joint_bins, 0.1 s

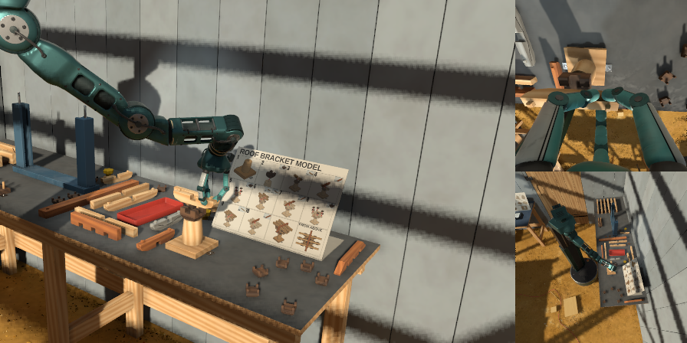R joints -8 45 46 39 -101 88, 563 135 173, -9 -4 -100, 30 -95 1, 16, tips 0 -12 149, 9 5 150, -22 13 152. Torso joints 752. Base. Camera 342 -1267 696, 24 93 -29, 97 -23 7

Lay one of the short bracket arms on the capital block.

128 127 129 129 128 128 2 128 128 128 128 128 128 128 128 128 128 128 128 128
